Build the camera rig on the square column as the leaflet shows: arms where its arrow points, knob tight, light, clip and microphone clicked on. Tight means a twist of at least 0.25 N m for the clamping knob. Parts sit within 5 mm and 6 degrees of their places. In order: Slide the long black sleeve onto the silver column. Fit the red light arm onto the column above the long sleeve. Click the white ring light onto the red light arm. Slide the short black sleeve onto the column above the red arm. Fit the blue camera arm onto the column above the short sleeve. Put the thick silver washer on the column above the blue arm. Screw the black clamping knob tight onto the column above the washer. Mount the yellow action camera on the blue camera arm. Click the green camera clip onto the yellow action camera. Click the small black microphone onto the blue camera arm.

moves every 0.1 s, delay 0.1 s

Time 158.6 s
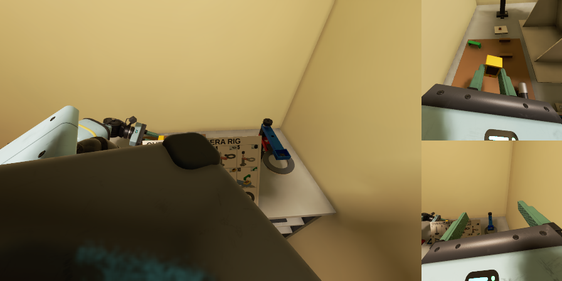C543 R573506261499508600598480503110e608562173 L440621384585551513493536407030e382568304 E557543

L558479495526517510500e500492507
L558478495525518511500e502489514
L558479495525519511500e505486522
L558479495524520510500e508483528
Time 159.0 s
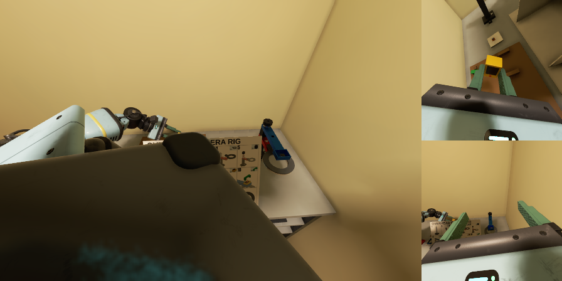C543 R574507261499508600598481503110e608562173 L465613382579560512462564433030e383563310 E557543

L557479495523520510500e512482533
L557479495523521510500
L558478495523522509500
L558479495522522509500
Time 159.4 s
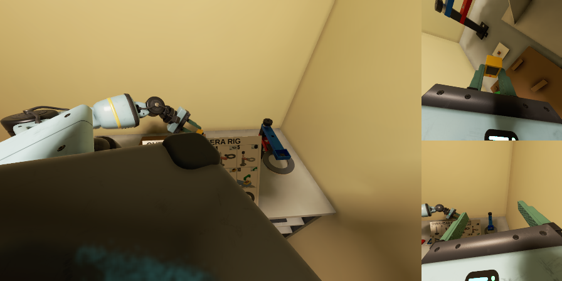C543 R573506261499508600598480503110e608562173 L487604380574567510439572468030e388557321 E557543

L558479495522523510500
L556479495521523510500
L557478495520524509500
L558478495520524509500
